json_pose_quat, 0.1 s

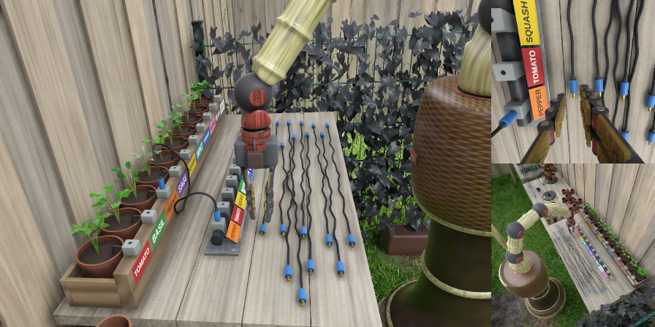R 612 267 65, 0 7 -100, -100 0 0, 22. Base. Camera 524 1026 579, 13 -88 -45, -99 -11 -7
{"arm": {"position": [0.612, 0.267, 0.065], "rotation": [0.023, -0.705, 0.708, 0.024], "gripper": 0.022}, "base": [0.000, 0.000, 0.000]}

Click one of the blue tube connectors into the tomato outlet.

{"arm": {"position": [0.611, 0.267, 0.064], "rotation": [0.024, -0.705, 0.708, 0.025]}}
